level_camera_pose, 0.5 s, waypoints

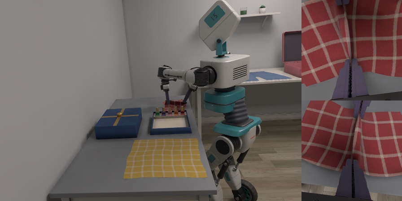R 240 608 1872, -47 88 3, 6 0 100, 2. L 102 611 1882, 7 100 0, -6 0 -100, 3. Base. Camera 648, -2 29 96, 100 8 0
R560652718453588503506500600002 L525653720507600500494500400003 B500500500

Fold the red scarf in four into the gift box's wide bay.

R560638718453588503506500600000 L525639720507600500494500400000
